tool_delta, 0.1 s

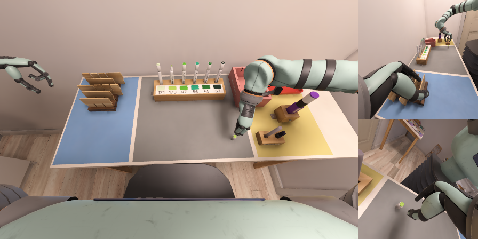R 216 462 189, -1 100 0, -28 0 -96, 15, tips 13 20 105, 13 59 106, 5 36 62. L -437 347 285, 36 82 -44, -76 -1 -64, 15, tips 13 -20 104, 13 -59 105, 6 -36 62. Base. Head 0 57. Camera 553, 0 90 44, 100 0 0

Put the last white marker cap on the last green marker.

R513510519500501485499t500499500i500500500m500500500 L500500500500500500501t500500500i500500500m500500500 B500500500
